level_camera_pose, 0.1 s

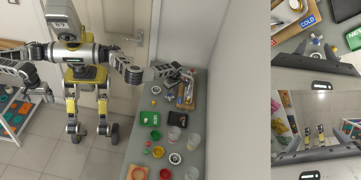R -459 932 743, 0 100 0, -100 0 3, 110. L 240 1108 961, 0 100 0, -79 0 -62, 58. Camera 1190, 1 75 66, 100 -2 0
R385733436500600500400500503110 L560777490500600500421500438058

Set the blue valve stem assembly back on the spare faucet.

L560784490500600500422500437058
